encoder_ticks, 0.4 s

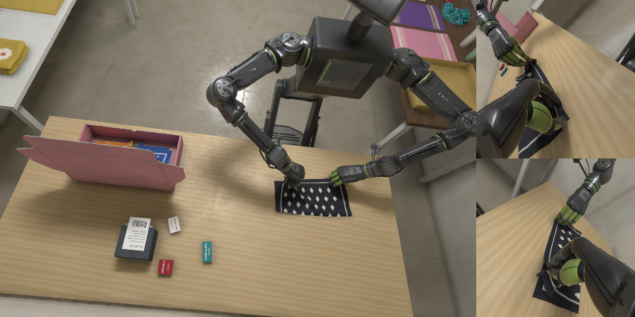R joints 88 48 -115 106 108 -32 -50, 417 -120 53, 8 1 -100, 1 100 1, 0, tips 14 39 125, 24 50 126, 4 52 126, -12 47 122, -28 49 109. L joints 87 47 -121 108 104 -26 -48, 384 112 19, 6 -1 -100, 2 100 -1, 29, tips 15 -24 124, 21 -69 125, 4 -69 125, -12 -70 122, -27 -71 109. Torso joints 434. Base. Camera 841 -415 1082, -43 6 -90, -7 99 10
3050,2598,738,3254,3274,1679,1480,0,14,39,125,24,50,126,4,52,126,-12,47,122,-28,49,109,3033,2580,671,3282,3229,1748,1503,29,15,-24,124,21,-69,125,4,-69,125,-12,-70,122,-27,-71,109,434,0,0,2048

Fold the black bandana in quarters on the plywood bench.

3050,2598,738,3254,3274,1679,1480,0,17,61,116,20,38,121,5,44,122,-12,47,122,-28,49,109,3030,2577,671,3280,3227,1750,1503,29,15,-24,124,21,-69,125,4,-69,125,-12,-70,122,-27,-71,109,434,0,0,2048
